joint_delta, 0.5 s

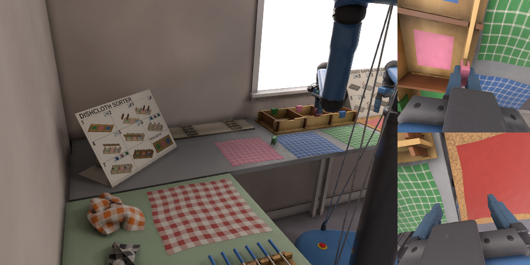R joints -8 7 106 0 -112 -22, 465 -164 112, 0 0 -100, 50 -86 0, 93. L joints -5 -1 113 0 -112 -58, 420 184 102, 0 0 -100, -90 -44 0, 15. Torso joints 741. Base. Camera -1259 619 629, 92 12 -38, 13 -99 0

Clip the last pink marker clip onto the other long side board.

L501496482500523498485 B500500500
